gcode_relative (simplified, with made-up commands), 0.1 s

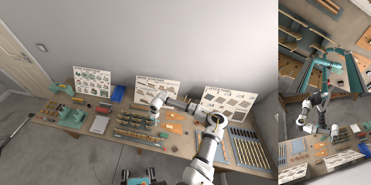R 529 -151 68, 0 -1 -100, -27 -96 1, 40, tips 0 53 154, 12 6 199, -11 7 199. Camera 112 -12 1029, 62 -3 -78, -6 -100 0

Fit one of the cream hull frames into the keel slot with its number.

G91 G1 X0.0 Y0.0 Z0.0 A0.0 B0.0 C0.0 S32.1
M100 (index) -8.0 -3.9 -2.1
M100 (middle) 6.9 -4.9 -2.0
